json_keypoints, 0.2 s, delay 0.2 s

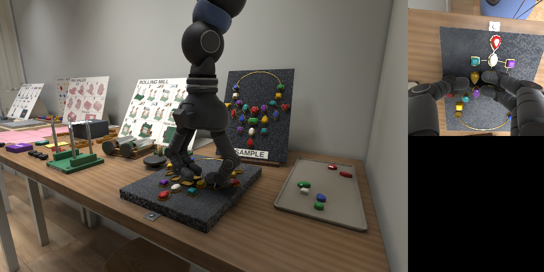R -25 -632 39, 3 1 -100, 89 45 3, 22, tips 0 -25 159, 15 20 160, -15 19 160. Base. Camera -388 -424 228, 84 -50 -23, -51 -86 -1
{"arm": {"points": [-28.5, -633.3, 158.9, -43.5, -641.3, 38.3, -6.4, -622.4, 39.6], "thumb": [0.0, -24.7, 159.2], "index": [15.2, 19.6, 159.8], "middle": [-15.2, 19.5, 159.9]}, "base": [0.0, 0.0, 0.000]}

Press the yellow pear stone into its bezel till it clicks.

{"arm": {"points": [-19.0, -626.3, 157.0, -25.9, -630.2, 35.7, 8.5, -612.6, 39.4], "thumb": [0.0, -21.7, 158.2], "index": [15.2, 19.7, 159.7], "middle": [-15.2, 19.7, 160.0]}}
